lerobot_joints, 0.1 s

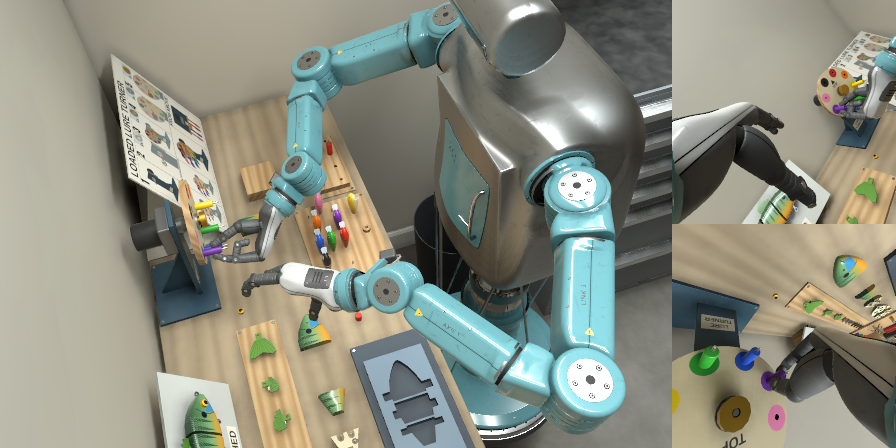R joints 74 26 -85 100 10 -51 -58, 621 -27 173, 100 -2 3, 3 71 -70, 1, tips 16 35 123, 16 57 125, 7 45 63. L joints 83 67 -73 124 47 -39 44, 533 186 265, 45 -25 -86, -74 43 -52, 96, tips 15 12 123, 21 -106 124, 4 -106 125. Torso joints 332. Base. Camera 551 783 1182, -13 -61 -78, -95 29 -8
{"right_j1.pos": 74.2, "right_j2.pos": 25.9, "right_j3.pos": -85.0, "right_j4.pos": 100.4, "right_j5.pos": 10.0, "right_j6.pos": -50.9, "right_j7.pos": -58.4, "right_grip.pos": 1, "right_thumb_x.pos": 15.7, "right_thumb_y.pos": 34.6, "right_thumb_z.pos": 123.3, "right_index_x.pos": 16.2, "right_index_y.pos": 56.6, "right_index_z.pos": 124.9, "right_middle_x.pos": 6.8, "right_middle_y.pos": 44.7, "right_middle_z.pos": 62.7, "left_j1.pos": 82.6, "left_j2.pos": 66.8, "left_j3.pos": -72.8, "left_j4.pos": 124.0, "left_j5.pos": 46.9, "left_j6.pos": -39.0, "left_j7.pos": 44.2, "left_grip.pos": 100, "left_thumb_x.pos": 15.2, "left_thumb_y.pos": 12.0, "left_thumb_z.pos": 123.1, "left_index_x.pos": 21.2, "left_index_y.pos": -105.7, "left_index_z.pos": 124.2, "left_middle_x.pos": 4.1, "left_middle_y.pos": -106.2, "left_middle_z.pos": 125.3, "t1.pos": 331.5, "forward.pos": 0.0, "left.pos": 0.0, "turn_left.pos": 0.0}

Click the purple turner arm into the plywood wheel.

{"right_j1.pos": 74.7, "right_j2.pos": 25.3, "right_j3.pos": -84.9, "right_j4.pos": 97.6, "right_j5.pos": 10.5, "right_j6.pos": -49.2, "right_j7.pos": -59.0, "right_grip.pos": 0, "right_thumb_x.pos": 18.1, "right_thumb_y.pos": 59.8, "right_thumb_z.pos": 112.4, "right_index_x.pos": 21.0, "right_index_y.pos": 30.8, "right_index_z.pos": 112.0, "right_middle_x.pos": 6.8, "right_middle_y.pos": 44.7, "right_middle_z.pos": 62.7, "left_j1.pos": 82.7, "left_j2.pos": 66.4, "left_j3.pos": -73.0, "left_j4.pos": 123.3, "left_j5.pos": 47.1, "left_j6.pos": -38.8, "left_j7.pos": 43.9, "left_grip.pos": 100, "left_thumb_x.pos": 15.2, "left_thumb_y.pos": 12.0, "left_thumb_z.pos": 123.1, "left_index_x.pos": 21.2, "left_index_y.pos": -105.7, "left_index_z.pos": 124.2, "left_middle_x.pos": 4.1, "left_middle_y.pos": -106.2, "left_middle_z.pos": 125.3, "t1.pos": 331.4, "forward.pos": 0.0, "left.pos": 0.0, "turn_left.pos": 0.0}
